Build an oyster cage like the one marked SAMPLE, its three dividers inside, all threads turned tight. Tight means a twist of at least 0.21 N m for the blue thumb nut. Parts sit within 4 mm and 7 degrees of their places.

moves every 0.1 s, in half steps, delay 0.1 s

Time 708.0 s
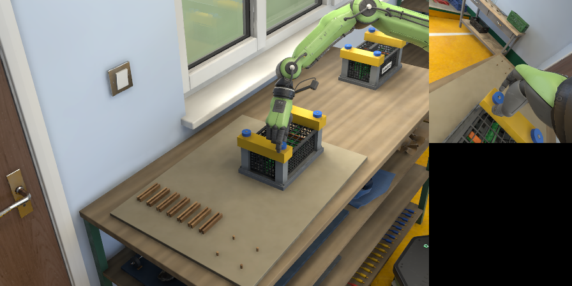C533 R539719572500600500461500408024t515519624i515574625m507543574r490540566e603639626

hold
hold
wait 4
Rt500506500i500496500
hold
Rt500506500i500496500
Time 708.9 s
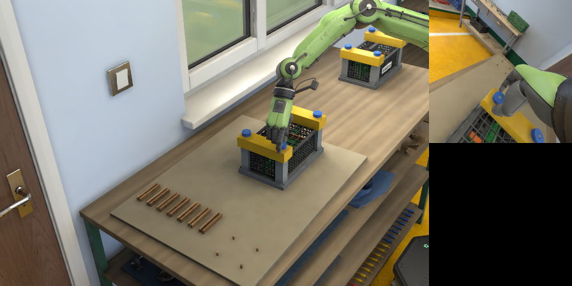C533 R539719572500600500461500408020t515522625i515572625m507543574r490540566e603639626

Rt500505500i500496500
Rt500504500
Rt500499500i500496500
R500500498i500496500
Ri500496500
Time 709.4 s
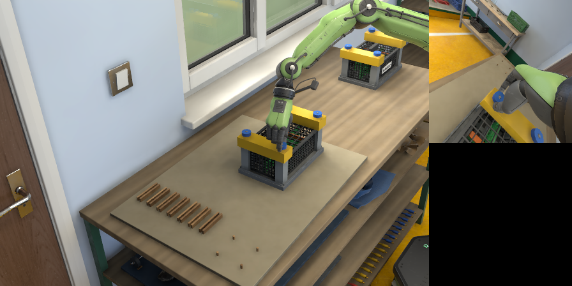C533 R539719572500600500461500408014t515526625i515567625m507543574r490540566e603639626

Rt500506499i500498499
Rt501511498i501494498m500500498r500500498
Rt501514497i501491497m500500497r500500497
Rm500500497r500500497
Ri501490497m500500497r500500497
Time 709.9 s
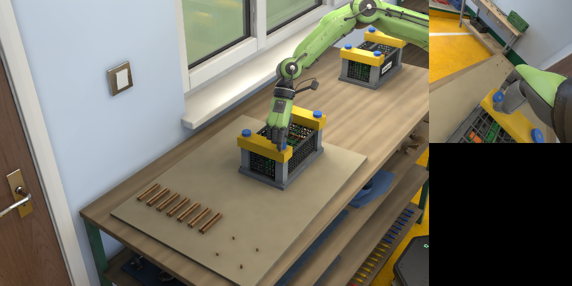C533 R539719572500600500461500408012t515527624i515565625m507543571r490540564e603639626

Rm500500497r500500497
Rm500500497r500500497
Rm500500497r500501497
hold
Rm500500497r500501497
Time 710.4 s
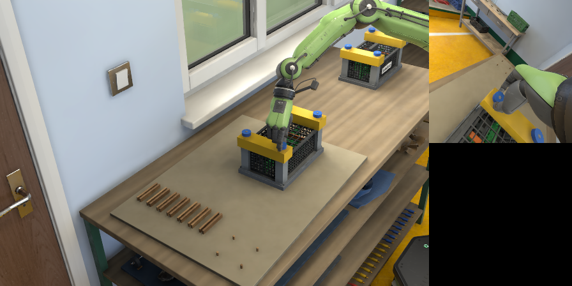C533 R539719572500600500461500408012t515527624i515565625m507544567r490541559e603639626

hold
hold
Rm500501498r500501499
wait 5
Rt501506499i501495499m500500501r500500501
Rt500496500i500504500m500500502r500499502
Rt498495500i502505500m500500503r500499503
